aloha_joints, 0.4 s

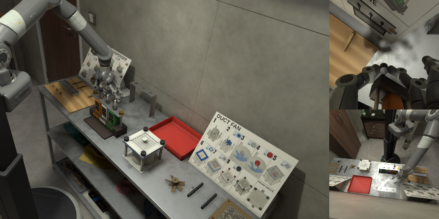R joints 7 63 -32 94 37 45 20, 552 -295 83, 0 0 -100, -11 -99 0, 15, tips 0 -21 175, 30 98 175, 0 18 177, -30 101 174. Torso joints 938. Base. Camera -779 -708 978, 82 2 -57, 11 -99 13
[0.128, 1.093, -0.556, 1.634, 0.646, 0.780, 0.349, 0.10, 0.000, -0.021, 0.175, 0.030, 0.098, 0.175, 0.000, 0.018, 0.177, -0.030, 0.101, 0.174, 0.938, 0.000, 0.000, 0.000]

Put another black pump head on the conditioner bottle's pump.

[0.082, 0.929, -0.628, 1.704, 0.519, 0.891, 0.340, 0.00, 0.000, -0.008, 0.170, 0.030, 0.096, 0.175, 0.000, -0.003, 0.168, -0.030, 0.098, 0.175, 0.938, 0.000, 0.000, 0.000]
